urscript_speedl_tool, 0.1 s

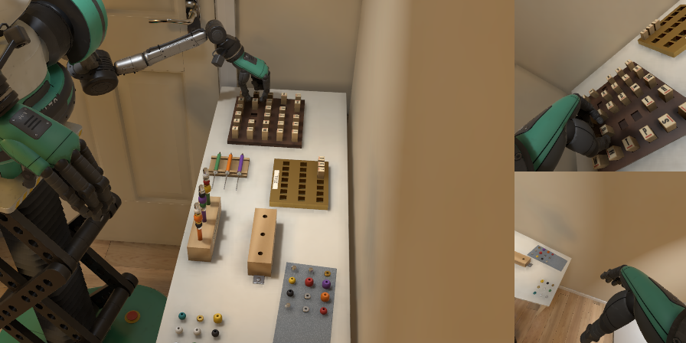R -256 557 591, -1 100 0, 95 1 -31, 96, tips 15 -12 123, 21 106 124, 4 106 125, -13 107 122, -28 104 102. L -9 987 1427, 1 100 1, -100 1 10, 12, tips 15 -28 125, 15 -66 126, 6 -44 74, -10 -40 66, -22 -39 59. Base. Camera 1036, 0 66 75, 100 0 0

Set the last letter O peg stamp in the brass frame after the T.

speedl(in_tool([0.000, 0.000, 0.000, 0.00, 0.00, 0.00]), a=5) # right
rq_move(0) # right
set_thumb([0.000, 0.000, 0.000]) # right
set_index([0.000, 0.000, 0.000]) # right
set_middle([0.000, 0.000, 0.000]) # right
set_ring([0.000, 0.000, 0.000]) # right
set_little([0.000, 0.000, 0.000]) # right
speedl(in_tool([0.000, -0.001, 0.004, 0.00, 0.00, 0.00]), a=5) # left
rq_move(222) # left
set_thumb([0.000, 0.000, 0.000]) # left
set_index([0.000, 0.000, 0.000]) # left
set_middle([0.000, 0.000, 0.000]) # left
set_ring([0.000, 0.000, 0.000]) # left
set_little([0.000, 0.000, 0.000]) # left
set_base([0.000, 0.000, 0.00])
